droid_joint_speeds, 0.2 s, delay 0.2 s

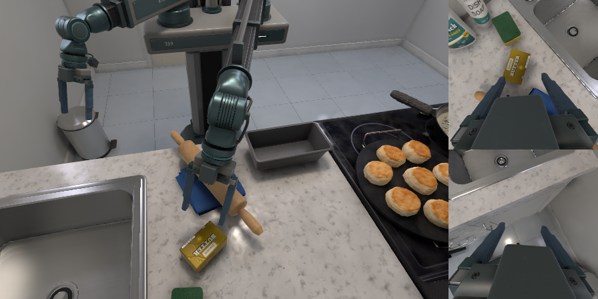R joints 44 4 16 8 -61 -16, 456 -522 105, 43 -25 -87, -50 -87 1, 80. L joints -21 174 202 8 -62 -14, 864 -184 102, 38 -29 -88, -56 -83 3, 80. Torso joints 733. Camera 1111 -200 607, -63 15 -76, 21 98 2

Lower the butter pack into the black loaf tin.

[0.00, -0.001, -0.001, 0.00, 0.00, 0.00, 0.00, 0.07, 0.050, 0.050, 0.27, -0.14, -0.75, 0.00, 0.000]
